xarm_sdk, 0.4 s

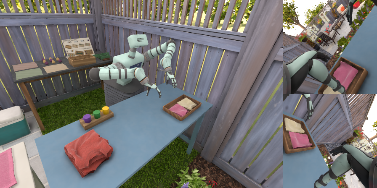R 538 -267 223, 17 4 -98, 95 24 18, 81, tips 12 -11 103, 18 89 104, 3 89 105. L 560 -36 222, 15 -7 -99, -89 42 -17, 81, tips 13 10 103, 18 -89 104, 3 -90 105. Base. Camera 970 -1033 775, -49 69 -53, 80 60 4
right.set_servo_cartesian([537.6, -267.3, 222.9, 169.8, 0.0, 104.4])
right.set_gripper_position(850)
right.move_thumb(12.5, -10.9, 103.1)
right.move_index(17.9, 88.9, 104.2)
right.move_middle(3.4, 89.4, 105.3)
left.set_servo_cartesian([559.8, -36.3, 221.8, -170.3, 0.0, -115.3])
left.set_gripper_position(850)
left.move_thumb(12.7, 10.4, 103.3)
left.move_index(18.1, -88.8, 104.1)
left.move_middle(3.4, -89.8, 105.4)
base.move(0.0, 0.0, 0.0)

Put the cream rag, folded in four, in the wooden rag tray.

finish()
